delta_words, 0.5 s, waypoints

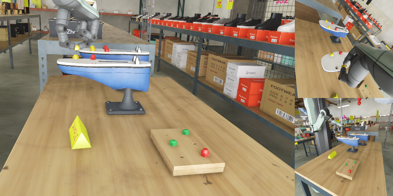R -190 104 767, 1 100 -1, 62 0 78, 4, tips 23 39 128, 24 70 130, 8 54 76, -14 52 68. Base. Camera 297, 2 29 96, 100 -6 0

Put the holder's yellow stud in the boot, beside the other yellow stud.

R left 4 down 12 away 3 tipaway 0 close 4t501506498i501494497m500500501r500499500 B500500500
